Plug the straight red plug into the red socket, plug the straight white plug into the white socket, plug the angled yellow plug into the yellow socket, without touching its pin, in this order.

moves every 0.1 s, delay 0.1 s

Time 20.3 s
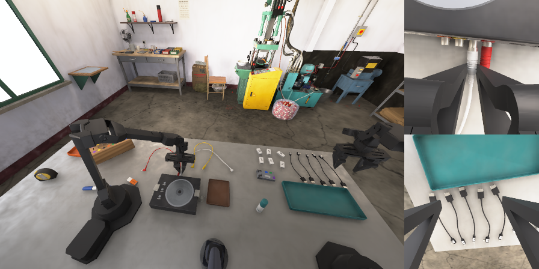C541 R650621333500600498404500527066 L472663356495598482402498518009

L496499460
hold
hold
hold
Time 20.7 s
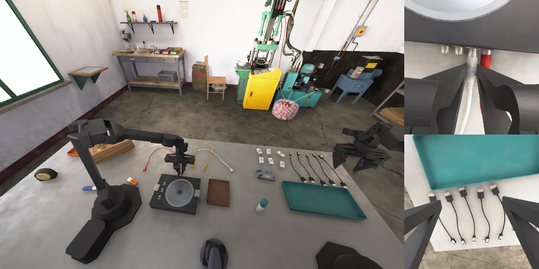C541 R650621333500600498404500526066 L472663354495598481402498519010

L497499467493505504500
L497499468492505504500
L497499468494505504500
L497500468496505503500
L497500467495506504500
L496500465494506504500
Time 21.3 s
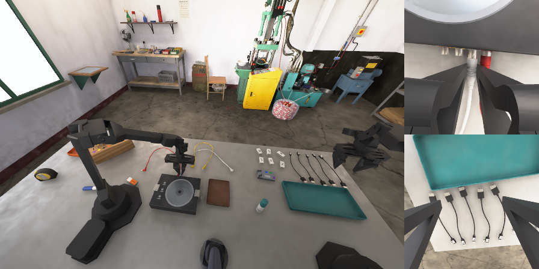C541 R650621333500600498404500527066 L472663354495598481402498519010

hold
hold
L499499480496504502500
L501498494499502500500
L503497503501501499500
L504496511503500498500
L504496512
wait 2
L503496503497501499500
L502496494491503500500
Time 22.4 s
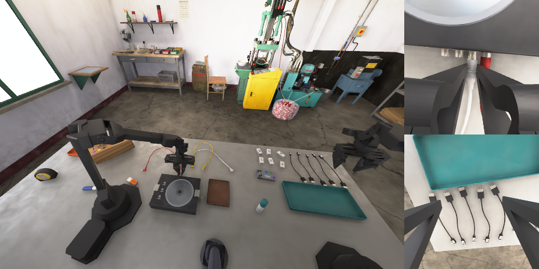C541 R650621333500600498404500527066 L472663353494598481402498520009

L501496487489503502500
L500496480491504503500
L499497474492504503500
L498498469492505504500
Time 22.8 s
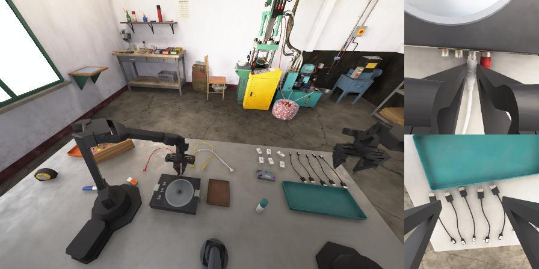C541 R650621333500600498404500527066 L472663353493597475402499521009

L497499466
L497499465492506504500
hold
L498499468
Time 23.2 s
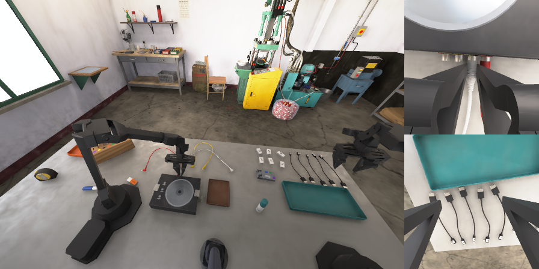C541 R650621333500600498404500526066 L471663352493596473402498521009

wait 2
L500498481496504502500
L503498494499503500500
L504497503501502499500
L505496510502501498500
L505496511
hold
L505496512
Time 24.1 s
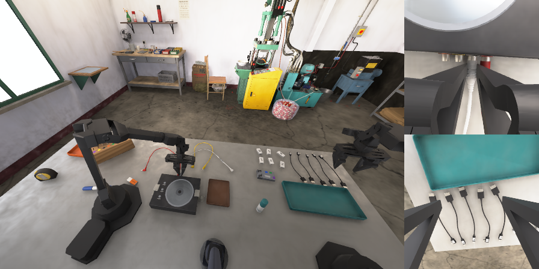C541 R650621333500600498404500526066 L471663352492596473402498522009

hold
L505496511503499497510
L505496507503499497506
L503495503502500498500
L501495501
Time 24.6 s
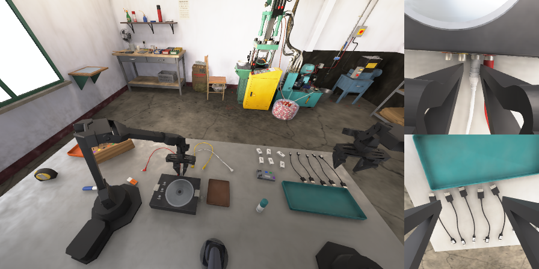C541 R650621333500600498404500526066 L472663353493596473403499522016

L502493500
L504484506500500500500
L509474513498500502508
L518470523492500505500
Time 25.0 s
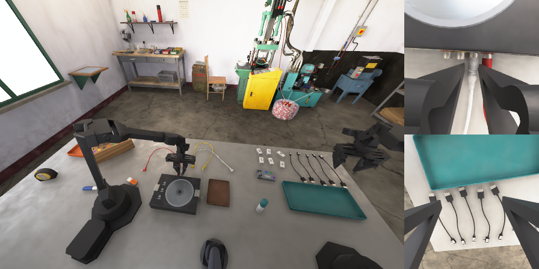C541 R650621333500600498404500526066 L472662353492596473403498523017

L527475532485501507510
L535486540479502510500
L539497543476504511500
L537507541480504509500
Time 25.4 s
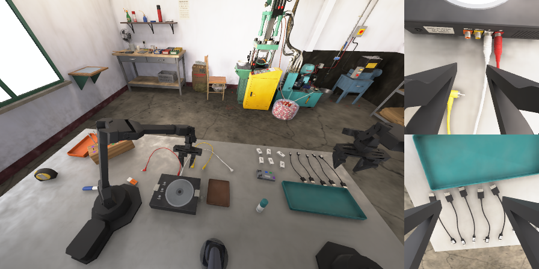C541 R650621333500600498404500526066 L482656363480587455404491526032

L531513534486503506500
L521509523
L513503514498501499503
hold
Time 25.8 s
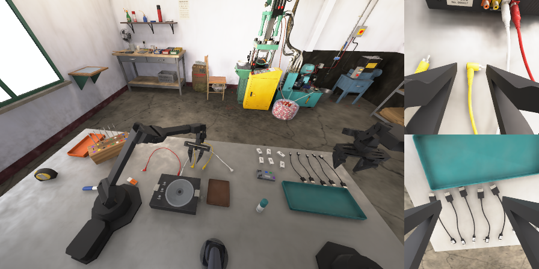C541 R650621333500600498404500526066 L488661371473579445405488529032

hold
L504493504
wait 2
L500502503500499499489
L497510502499498499485
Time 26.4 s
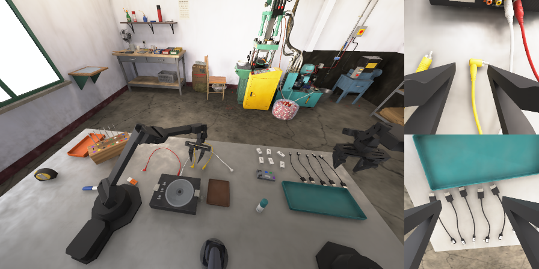C541 R650621333500600498404500526066 L489662371473579445405488530035

L496515502499497500500
L495515502
L497509502
L499503501
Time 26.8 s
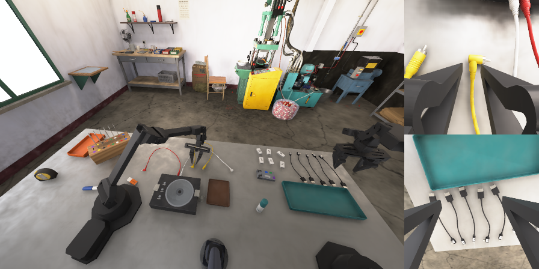C541 R650621333500600498404500526066 L488666372473578443405488528020

hold
hold
L500497501500499499480
hold
